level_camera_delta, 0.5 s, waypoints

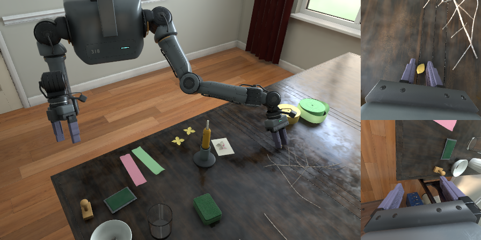R -399 654 732, 16 89 -43, 79 -37 -48, 94. L 465 810 889, 30 83 -47, -85 0 -53, 30. Base. Camera 828, 1 61 79, 100 -1 0

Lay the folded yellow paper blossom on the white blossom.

R500500500 L499501499500500500494 B500500500
